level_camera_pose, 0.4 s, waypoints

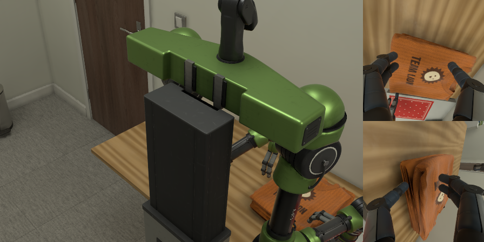R 484 1225 1063, -54 61 58, -42 -79 44, 60, tips 0 -39 146, 12 37 146, -12 38 146. L 363 1142 1313, -1 100 0, 63 0 78, 100, tips 0 59 146, 12 -58 147, -12 -58 146. Base. Camera 2109, 0 58 82, 100 0 0
R621806516446561558458421544060t500500500i500500500m500500500 L591785578499600500563500578100t500500500i500500500m500500500 B500500500

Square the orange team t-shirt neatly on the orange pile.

R617809518446561558458421544060t500500499 L591785578500600500563500577100t500501500m500500501
